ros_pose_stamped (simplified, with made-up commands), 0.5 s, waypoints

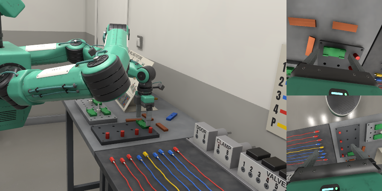R 412 -321 234, 0 0 -100, 20 98 0, 110. L 613 -235 48, 0 0 -100, -20 -98 0, 98. Base. Camera -164 -1265 549, 57 77 -29, 81 -58 6
right_pose: {position: {x: 0.4118, y: -0.3212, z: 0.2335}, orientation: {x: 0.100, y: 0.995, z: -0.001, w: 0.002}}
right_gripper: {position: 0.1100}
left_pose: {position: {x: 0.6135, y: -0.2350, z: 0.0483}, orientation: {x: 0.995, y: -0.102, z: 0.001, w: 0.001}}
left_gripper: {position: 0.0981}
base: {forward: 0.0000, left: 0.0000, turn_left: 0.000}

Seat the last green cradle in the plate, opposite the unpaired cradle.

right_pose: {position: {x: 0.4121, y: -0.3215, z: 0.2331}, orientation: {x: 0.100, y: 0.995, z: 0.001, w: -0.001}}
left_pose: {position: {x: 0.6128, y: -0.2350, z: 0.0309}, orientation: {x: 0.995, y: -0.100, z: -0.005, w: 0.000}}
base: {forward: -0.0001, left: -0.0006, turn_left: 0.000}
